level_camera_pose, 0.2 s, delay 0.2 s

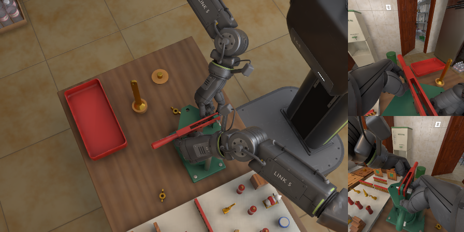R 82 938 387, 26 79 -55, -90 0 -43, 2, tips 13 32 103, 13 55 104, 6 37 53, -8 34 48, -18 34 43. L 3 942 342, -26 79 55, 90 0 43, 0, tips 12 -34 103, 13 -53 104, 6 -38 53, -8 -35 47, -18 -35 43. Base. Camera 1148, -2 92 39, 100 3 0
R520734347526579445410500457002t500500500i500500500m500500500r500500500l500500500 L501735335474579555590500543000t500500500i500500500m500500500r500500500l500500500 B500500500

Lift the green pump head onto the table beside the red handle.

R520733347526579444410500457000t508541469i513452462m500501500r499501499l500501499 L501733335474579555590500543000t509460468i512547462r499499499
